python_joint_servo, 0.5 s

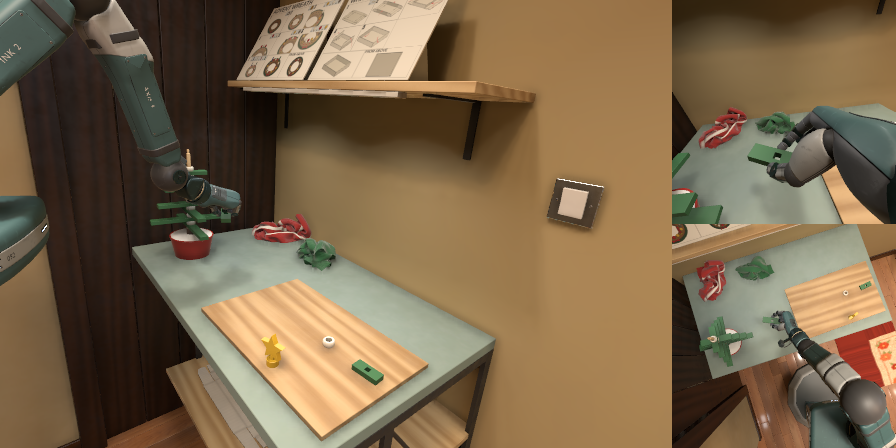R joints -37 35 126 -37 59, 491 365 213, 8 70 -71, 99 -11 0, 12, tips 15 27 124, 16 63 125, 7 45 63. Torso joints 756. Base. Camera 413 -659 520, 35 88 -30, 93 -35 8
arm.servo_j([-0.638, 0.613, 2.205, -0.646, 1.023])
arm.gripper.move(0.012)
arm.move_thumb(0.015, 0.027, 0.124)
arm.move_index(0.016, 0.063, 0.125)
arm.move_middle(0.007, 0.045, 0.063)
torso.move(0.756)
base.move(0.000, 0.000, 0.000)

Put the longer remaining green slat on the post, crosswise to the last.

arm.servo_j([-0.799, 0.444, 2.075, -0.318, 0.987])
arm.gripper.move(0.000)
arm.move_thumb(0.016, 0.037, 0.121)
arm.move_index(0.017, 0.052, 0.122)
